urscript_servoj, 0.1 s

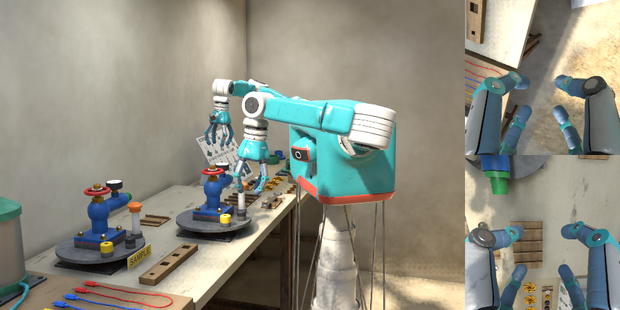R joints 80 88 -58 126 -76 91 -48, 373 -327 281, 12 0 -99, 27 -96 3, 62, tips 0 -37 123, 37 0 123, 0 38 123, -37 0 123. L joints 68 93 -49 122 -79 91 -98, 386 378 276, 14 0 -99, -81 -58 -12, 44, tips 0 29 123, 28 0 123, 0 -28 123, -28 0 123. Torso joints 451. Base. Camera 624 1630 605, -15 -97 -19, -99 16 -2
servoj([1.3927, 1.5432, -1.0125, 2.1969, -1.3320, 1.5893, -0.8407]) # right
rq_move(130) # right
set_thumb([0.000, -0.037, 0.123]) # right
set_index([0.037, 0.000, 0.123]) # right
set_middle([0.000, 0.038, 0.123]) # right
set_ring([-0.037, 0.000, 0.123]) # right
servoj([1.1839, 1.6310, -0.8532, 2.1213, -1.3736, 1.5797, -1.7080]) # left
rq_move(167) # left
set_thumb([0.000, 0.029, 0.123]) # left
set_index([0.028, 0.000, 0.123]) # left
set_middle([0.000, -0.028, 0.123]) # left
set_ring([-0.028, 0.000, 0.123]) # left
set_torso([0.451])
set_base([0.000, 0.000, 0.0000])

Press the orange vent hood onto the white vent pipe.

servoj([1.3213, 1.6375, -1.0084, 2.1440, -1.3543, 1.5399, -0.9971]) # right
servoj([1.1834, 1.6305, -0.8537, 2.1201, -1.3748, 1.5796, -1.7089]) # left
rq_move(168) # left
set_base([0.000, 0.000, 0.0007])
